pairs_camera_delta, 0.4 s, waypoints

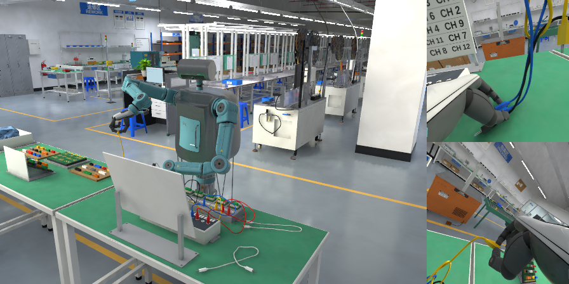R -502 -45 1769, -25 96 13, -86 -16 -48, 0, tips 17 35 106, 19 56 108, 7 45 63. L -369 311 1809, -49 79 38, 28 -27 92, 9, tips 16 -29 125, 16 -62 126, 7 -44 66. Base. Camera 832, 1 -96 -28

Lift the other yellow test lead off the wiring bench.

R: position x=+2 y=-68 z=-41 rotation rx=-0.8 ry=-14.5 rz=+0.6 grip=-1 thumb thumb_x=+3 thumb_y=+17 thumb_z=-11 index index_x=+4 index_y=-16 index_z=-11 middle middle_x=+0 middle_y=+0 middle_z=+1 | L: position x=+0 y=+2 z=+1 rotation rx=+0.0 ry=+0.0 rz=-0.1 grip=-9 thumb thumb_x=+0 thumb_y=-9 thumb_z=-2 index index_x=+1 index_y=+9 index_z=-2 middle middle_x=+0 middle_y=+0 middle_z=-2
